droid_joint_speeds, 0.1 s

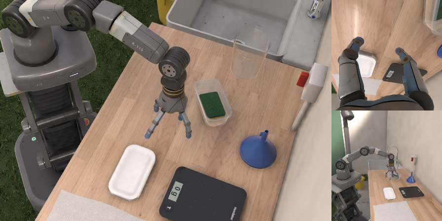R joints -38 52 56 -8 66 21, 454 302 112, 15 -4 -99, 93 34 12, 123, tips 0 -68 123, 35 0 131, 0 68 123, -96 0 108. Torso joints 293. Camera 1084 -30 1224, -50 25 -83, 39 92 3

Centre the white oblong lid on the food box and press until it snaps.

[0.25, -0.24, 0.51, -0.47, -0.23, -0.68, 0.03, 0.000, 0.000, 0.000, -0.025, 0.000, 0.000, 0.000, 0.000, 0.000, 0.000, 0.000, 0.000, 0.000]
